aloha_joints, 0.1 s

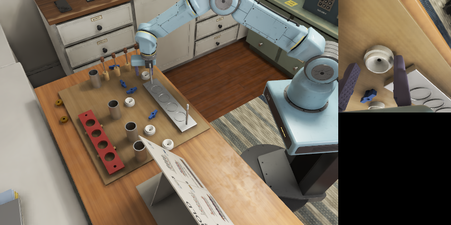R joints 30 62 19 67 -38 62 -113, 670 -233 896, 1 0 -100, -100 4 -1, 52. Torso joints 581. Camera 640 693 1703, -4 -64 -76, -100 7 -2
[0.526, 1.084, 0.332, 1.176, -0.663, 1.090, -1.966, 0.72, 0.581]

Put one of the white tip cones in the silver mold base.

[0.524, 1.100, 0.330, 1.170, -0.662, 1.078, -1.961, 0.72, 0.581]
